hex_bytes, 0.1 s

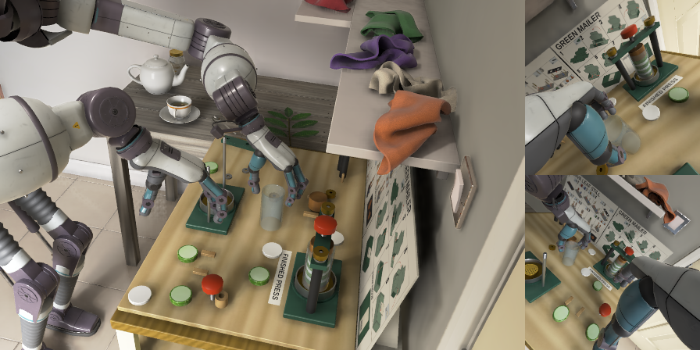R -125 612 723, 0 100 0, 100 0 4, 119, tips 21 -14 152, 30 130 154, 6 130 154. L 68 725 936, 2 100 0, -92 2 38, 71, tips 21 -12 153, 34 -104 155, 9 -104 154. Base. Camera 841, 3 58 81, 100 -6 0

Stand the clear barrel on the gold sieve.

80080080080080080000080080080080080080080080080080180080680080080066A80080080080080080080080E800800800800
